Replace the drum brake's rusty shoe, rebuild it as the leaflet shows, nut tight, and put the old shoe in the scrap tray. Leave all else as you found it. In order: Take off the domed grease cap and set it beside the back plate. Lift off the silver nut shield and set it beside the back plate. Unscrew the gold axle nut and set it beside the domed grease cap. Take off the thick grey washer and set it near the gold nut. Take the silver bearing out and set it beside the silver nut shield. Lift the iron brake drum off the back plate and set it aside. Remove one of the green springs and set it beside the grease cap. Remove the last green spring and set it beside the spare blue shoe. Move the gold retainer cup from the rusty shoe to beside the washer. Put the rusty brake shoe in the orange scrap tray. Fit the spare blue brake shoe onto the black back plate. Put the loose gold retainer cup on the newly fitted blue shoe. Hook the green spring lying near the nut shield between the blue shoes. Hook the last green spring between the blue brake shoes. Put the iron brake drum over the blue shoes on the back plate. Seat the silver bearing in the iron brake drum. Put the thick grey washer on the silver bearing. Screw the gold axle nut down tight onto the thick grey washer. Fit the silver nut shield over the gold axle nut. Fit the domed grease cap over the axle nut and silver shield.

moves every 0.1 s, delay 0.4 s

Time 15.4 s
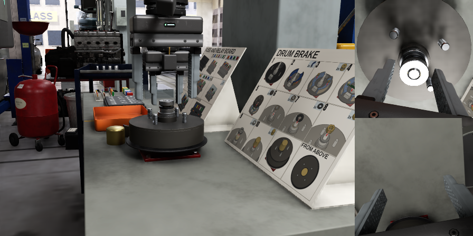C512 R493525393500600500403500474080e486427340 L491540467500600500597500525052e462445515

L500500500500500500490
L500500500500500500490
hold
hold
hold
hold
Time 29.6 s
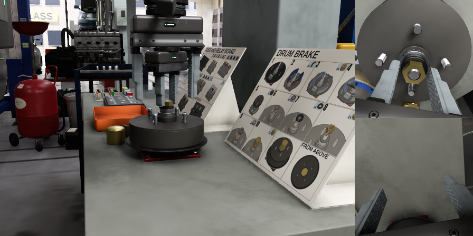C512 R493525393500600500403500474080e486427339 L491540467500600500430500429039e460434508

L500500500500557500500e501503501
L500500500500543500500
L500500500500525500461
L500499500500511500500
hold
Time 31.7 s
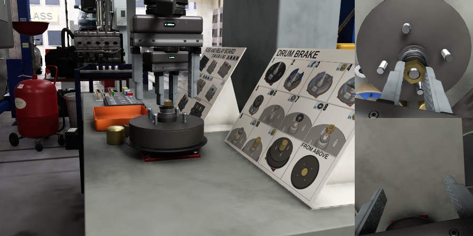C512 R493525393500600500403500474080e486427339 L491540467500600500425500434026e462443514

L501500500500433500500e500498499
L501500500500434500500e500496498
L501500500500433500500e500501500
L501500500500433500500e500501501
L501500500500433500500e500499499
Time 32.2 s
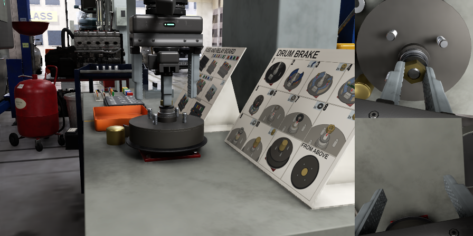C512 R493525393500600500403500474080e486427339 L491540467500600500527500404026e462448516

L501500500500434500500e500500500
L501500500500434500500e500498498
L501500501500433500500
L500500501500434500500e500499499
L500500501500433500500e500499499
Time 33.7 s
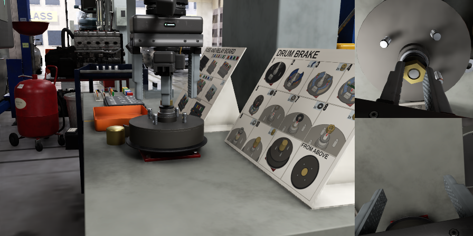C512 R493525393500600500403500474080e486427339 L491540467500600500511500599026e462449516

hold
L499500500500502500500
L499500500500510500500
L500500500500522500500e499491498
L500500500500540500500
L500499500500555500500
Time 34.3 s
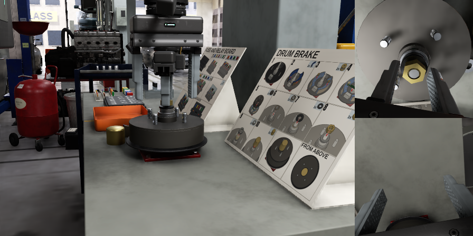C512 R493525393500600500403500474080e486427339 L491540467500600500511500599039e462449516

L500499500500564500500
L500499500500566500500e498482492
L500500501500567500500
L500500500500566500500
L500500500500566500500
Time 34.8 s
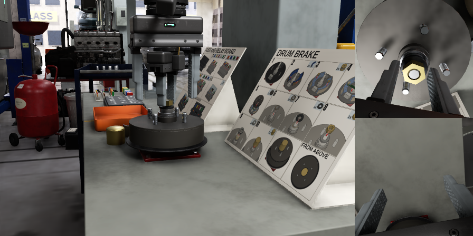C512 R493525393500600500403500474080e486427339 L491540467500600500556500583039e462445514

L500500500500566500500e497483489
L500499500500566500500e498488491
L500499500500566500500
L499500500500566500500e500500500
L499500501500566500500e500501503
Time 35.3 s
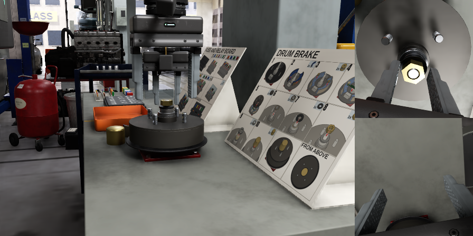C512 R493525393500600500403500474080e486427339 L491540467500600500599500487039e461438511

L500500500499566500500
L500500500500567500500e500500500
L500500500500566500500e500501501
L499500499500567500500e500501501
L500500501500566500500e500499500
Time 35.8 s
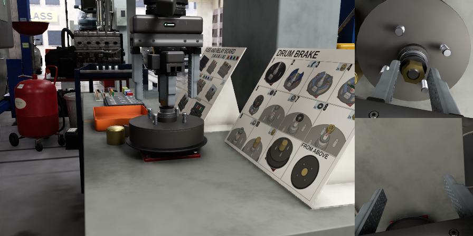C512 R493525393500600500403500474080e486427339 L491540467500600500533500405039e460434508

L500500500500566500500e500499500
L500500500500566500500e500500500
L499500500500566500500e500502501
L499500500500566500500e500500499
L500500500500564500500e500500500
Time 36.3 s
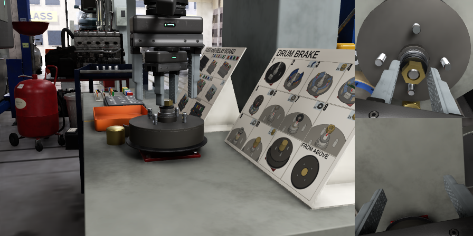C512 R493525393500600500403500474080e486427339 L491540467500600500429500430039e460434508

L500500500500551500500
L500500500500534500461
L500499500500517500500
L500499500
hold
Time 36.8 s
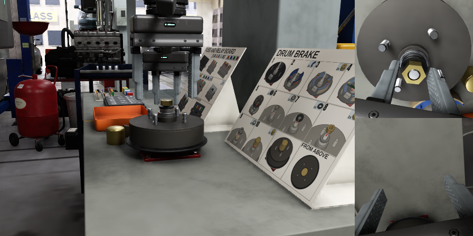C512 R493525393500600500403500474080e486427339 L491540467500600500405500531039e460434508

L501499500500498500500
L501499500500490500500
L501499500500478500500
L501499500500460500500
L501499500500445500500
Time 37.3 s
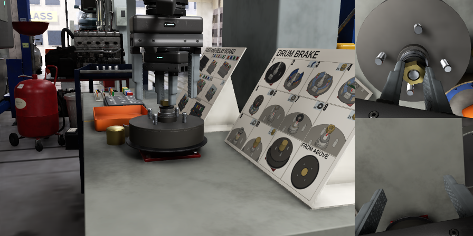C512 R493525393500600500403500474080e486427339 L491540467500600500420500559026e460433507

L501499500500436500500
L500499500500433500500
L500499500500432500500
L500499500500433500500
L500499500500433500500
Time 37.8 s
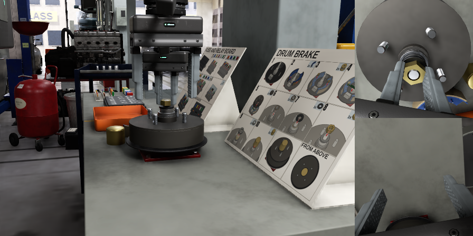C512 R493525393500600500403500474080e486427339 L491540467500600500401500517026e461436510

L500499500500434500500
L500499500500434499500e500505504
L500499500500434500500
L500499500500434500500e500498499
L500499500500434500500e500500500
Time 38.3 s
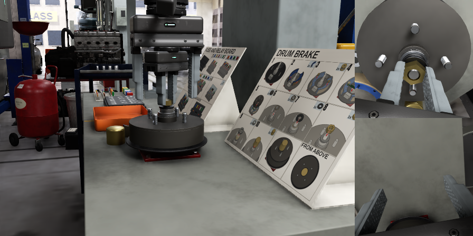C512 R493525393500600500403500474080e486427339 L491540467500600500443500418026e462445514

L500499500500434500500e500496497
L500499500500433500500e500499499
L500499500500434500500e500498498
L500499500500434500500e500499499
L500499499500434500500e500500499
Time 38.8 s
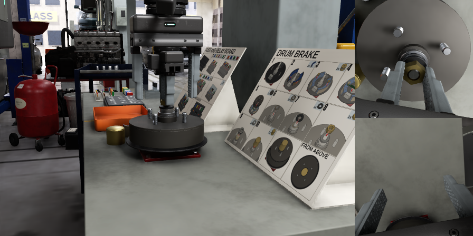C512 R493525393500600500403500474080e486427339 L491540467500600500547500412026e462447516

L500499499500433500500e500498499
L500499499500433500500e500500499
L501499499500433500500e500498498
L501499500500433500500e500501501
L501499500500436500500
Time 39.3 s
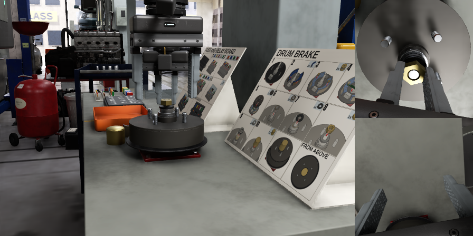C512 R493525393500600500403500474080e486427339 L491540467500600500600500504026e462447515

L501499500500450500500e500506503
L501499500500467500500e500497498
L501500500500483500500
hold
hold
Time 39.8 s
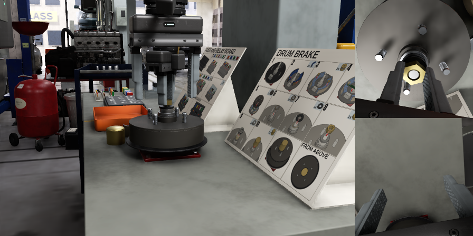C512 R493525393500600500403500474080e486427339 L491540467500600500541500591026e462448515

hold
L501500500500500500513
hold
hold
hold
L500500500500502500500
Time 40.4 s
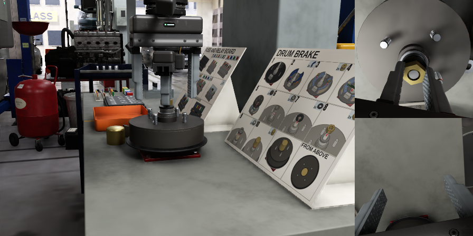C512 R493525393500600500403500474080e486427339 L491540467500600500511500599026e462447515

L499500500500511500500
L499499500500522500500
L499499500500540500500e499488495
L500500500500555500500
L500500500500564500500
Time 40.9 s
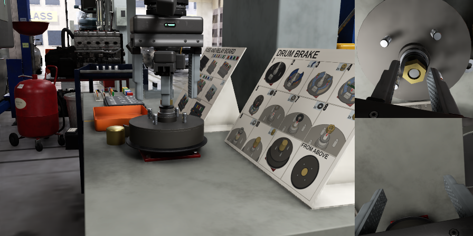C512 R493525393500600500403500474080e486427339 L491540467500600500511500599039e462447515

L500500500500566500500e498484492
L500499500500566500500
L500500501500566500500
L500500500500567500500e497484489
L500500500500566500500
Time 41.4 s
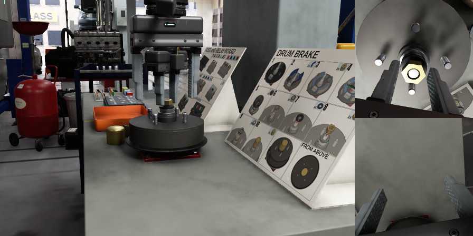C512 R493525393500600500403500474080e486427339 L491540467500600500572500569039e462442513

L499499500500566500500e498491494
L499499500500566500500e500500501
L500500500500567500500
L500500501500567500500e500499500
L500500500500567500500e500501502
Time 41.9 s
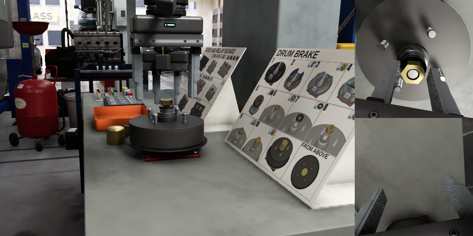C512 R493525393500600500403500474080e486427340 L491540467500600500594500466039e460434508

L500500499500566500500
L500500500500566500500e500500500
L500499501500567500500e500501502
L500499500499566500500e500501503
L499500501500565500500e500501501
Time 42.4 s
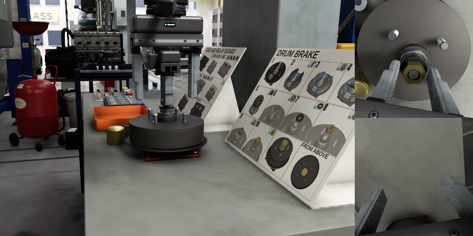C512 R493525393500600500403500474080e486427339 L491540467500600500510500401039e460434508

L499500500500566500500e500500500
L499500500500566500500e500500499
L500500500500566500500e500500499
L500500500500564500500
L500500500500550500500e501502499
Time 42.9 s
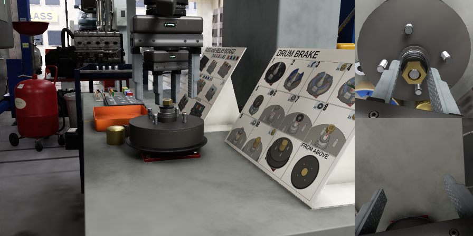C512 R493525393500600500403500474080e486427339 L491540467500600500415500447039e460434508

L500499500500534500461
L500500500500517500500
hold
hold
hold
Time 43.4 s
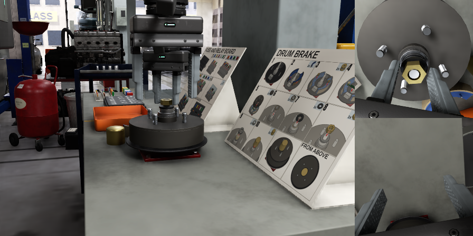C512 R493525393500600500403500474080e486427339 L491540467500600500412500547039e460433508

hold
L500500500500498500500
L500500500500490500500
L500500500500478500500
L500500500500460500500
L500500500500445500500
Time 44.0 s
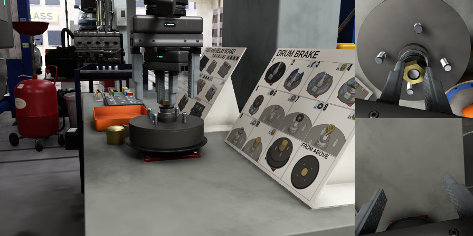C512 R493525393500600500403500474080e486427339 L491540467500600500419500559026e460433508

L500500500500436500500
L500500500500434500500
L500500500500434500500
L500500500500434500500
L501500500500434499500
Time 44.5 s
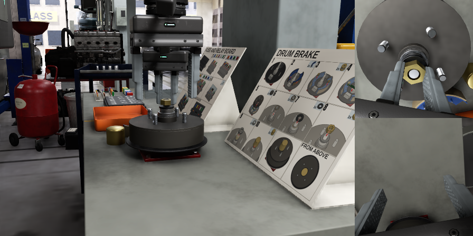C512 R493525393500600500403500474080e486427339 L491540467500600500401500516026e461437510

L501500500500433500500e501511504
L501500500500433500500e500504503
L501500500500433499500e500500500
L501500500500434500500e500501501
L501500500500434500500e500498499
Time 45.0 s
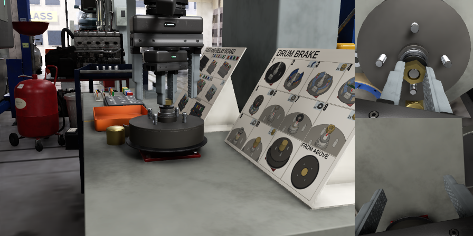C512 R493525393500600500403500474080e486427339 L491540467500600500442500419026e462445515

L501500500500434500500
L501500500500434500500e500499499
L501500500500434500500e500500499
L501500500500434500500e500496497
L501500500500434500500e500499499
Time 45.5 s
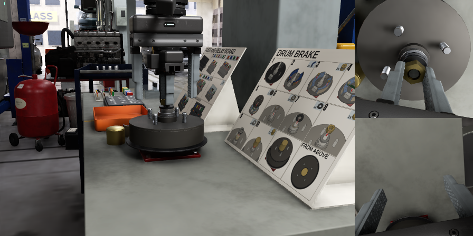C512 R493525393500600500403500474080e486427339 L491540467500600500549500413026e462447515

L500500500500434500500e500498499
L500500500500434500500e500500499
L500500500500433500500e500500500
L500500500500434500500e500499499
L500500500500436500500e500500500
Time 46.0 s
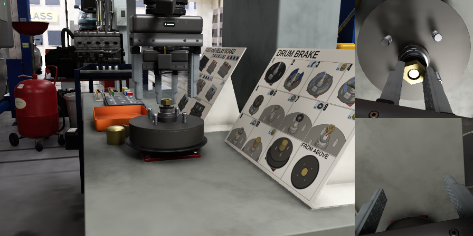C512 R493525393500600500403500474080e486427339 L491540467500600500600500504026e462446515

L500500500500450500500
L500500500500466500500
L500500500500483500500
hold
hold
